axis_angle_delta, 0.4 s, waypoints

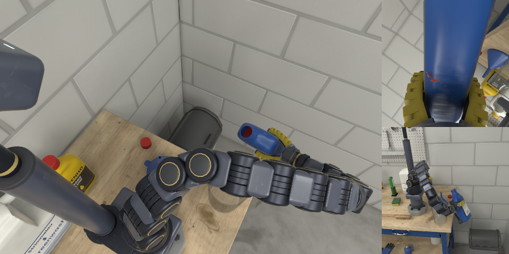R 352 -164 192, 28 89 -35, -86 7 -51, 53. Camera -33 -134 833, 44 25 -86, 49 -87 0

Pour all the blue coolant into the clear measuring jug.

position: -3.5 -5.8 -3.0; rotation: -0.11 -0.77 -0.63 10.8; gripper: 4.3
